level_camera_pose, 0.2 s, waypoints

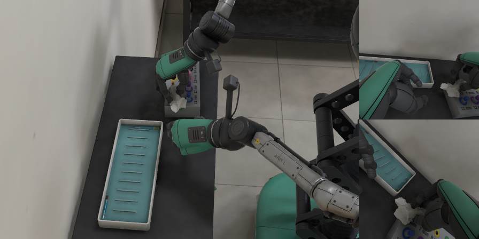R -20 893 866, -1 100 0, -100 -1 -9, 4, tips 10 32 125, 27 51 125, 7 52 128, -10 43 56, -22 41 51. L 8 872 749, -11 71 70, 99 0 17, 10, tips 15 -29 124, 15 -65 126, 6 -44 74, -10 -40 66, -22 -39 60. Base. Camera 960, 0 75 66, 100 0 0
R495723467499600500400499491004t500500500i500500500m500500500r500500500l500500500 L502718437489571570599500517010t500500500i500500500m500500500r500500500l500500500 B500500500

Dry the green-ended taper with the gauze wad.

R495723467499600500400499490000t507525491i494491496m497485491
